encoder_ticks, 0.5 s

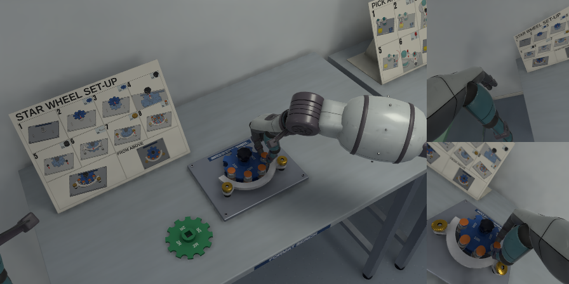R joints 138 84 -99 108 68 -66 44, 715 -545 63, -2 0 -100, 97 -26 -2, 6, tips 22 38 153, 24 74 155, 9 56 79. L joints 141 43 -75 102 75 -94 57, 778 144 314, 0 1 -100, -100 -1 0, 119, tips 22 14 152, 30 -130 154, 6 -130 154. Torso joints 292. Camera 267 107 946, 49 -49 -72, -75 -66 -6
3620,3000,924,3274,2825,1302,2545,6,22,38,153,24,74,155,9,56,79,3657,2536,1194,3208,2897,981,2693,119,22,14,152,30,-130,154,6,-130,154,292

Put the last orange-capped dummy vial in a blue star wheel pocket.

3620,3000,925,3274,2826,1300,2544,8,22,37,153,24,75,155,9,56,79,3657,2536,1194,3208,2897,981,2693,119,22,14,152,30,-130,154,6,-130,154,292
